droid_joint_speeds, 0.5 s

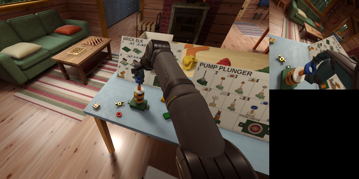R joints -85 19 -59 78 26 56 -16, 436 334 986, 0 0 -100, 74 67 0, 35, tips 13 14 104, 20 61 105, 5 61 105. Torso joints 365. Base. Head 22 44. Camera 16 190 1341, 67 27 -69, 37 -93 0

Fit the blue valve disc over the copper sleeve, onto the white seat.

[0.01, 0.00, 0.01, 0.04, 0.01, -0.03, -0.01, 0.75, 0.000, -0.004, 0.001, 0.001, 0.002, 0.000, 0.000, 0.002, 0.000, 0.000, 0.000, 0.000, 0.000, 0.00, 0.00]
